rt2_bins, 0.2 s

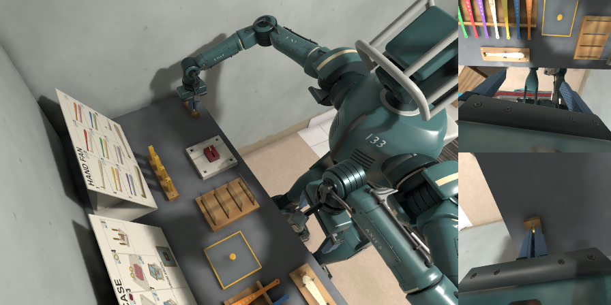R 435 -530 811, 0 0 -100, 98 20 0, 4. L 307 172 1070, 0 0 -100, 0 -100 0, 110. Base. Camera 622 386 1768, -22 -55 -81, -95 32 4

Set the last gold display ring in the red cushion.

0 128 129 142 128 128 128 255 128 128 128 128 128 128 0 128 128 128
